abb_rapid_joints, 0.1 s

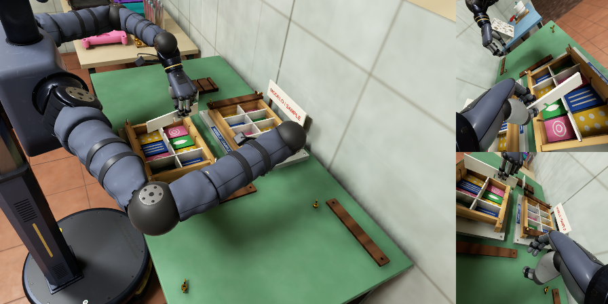R joints 59 87 -52 89 118 -76 -56, 460 -474 172, 0 0 -100, 57 82 0, 30, tips 15 24 124, 24 69 125, 6 69 125, -10 40 66, -21 39 60. L joints 87 16 -86 104 89 -57 -2, 409 -117 146, 1 0 -100, -1 100 0, 0, tips 15 -39 124, 23 -54 125, 5 -54 125, -10 -42 56, -22 -42 51. Torso joints 656. Base. Camera -32 -884 801, 48 55 -68, 80 -60 9
T_ROB_R: MoveAbsJ [59.5,86.9,-52.3,88.5,118.4,-75.7,-55.9], vmax, fine, tool0;
T_ROB_R: g_MoveTo 30.0;
T_ROB_R: Set_thumb [14.5,23.9,123.8];
T_ROB_R: Set_index [23.7,68.9,125.2];
T_ROB_R: Set_middle [6.0,68.9,125.2];
T_ROB_R: Set_ring [-9.8,40.1,66.2];
T_ROB_R: Set_little [-21.0,39.1,59.9];
T_ROB_L: MoveAbsJ [87.1,15.7,-85.8,104.2,88.7,-57.2,-1.5], vmax, fine, tool0;
T_ROB_L: g_MoveTo 0.1;
T_ROB_L: Set_thumb [14.6,-39.0,124.0];
T_ROB_L: Set_index [22.9,-54.3,125.0];
T_ROB_L: Set_middle [5.5,-53.9,125.2];
T_ROB_L: Set_ring [-10.1,-42.1,56.1];
T_ROB_L: Set_little [-22.0,-42.0,50.9];
Set_torso [655.7];
Set_base [0.0,0.0,0.0];

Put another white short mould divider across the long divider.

T_ROB_R: MoveAbsJ [59.5,86.9,-52.3,88.7,118.4,-75.7,-55.8], vmax, fine, tool0;
T_ROB_R: g_MoveTo 29.8;
T_ROB_R: Set_thumb [14.7,23.8,123.8];
T_ROB_R: Set_index [23.6,69.0,125.2];
T_ROB_R: Set_middle [6.0,68.9,125.1];
T_ROB_R: Set_ring [-9.9,39.9,65.8];
T_ROB_R: Set_little [-21.7,38.9,59.1];
T_ROB_L: MoveAbsJ [84.7,10.6,-86.5,102.0,89.8,-56.9,-7.0], vmax, fine, tool0;
T_ROB_L: g_MoveTo 0.0;
T_ROB_L: Set_thumb [14.6,-53.0,118.0];
T_ROB_L: Set_index [21.9,-46.3,122.0];
T_ROB_L: Set_middle [5.2,-46.2,121.6];
T_ROB_L: Set_ring [-10.1,-43.1,56.1];
T_ROB_L: Set_little [-21.6,-42.0,50.8];
Set_base [0.2,0.0,0.0];
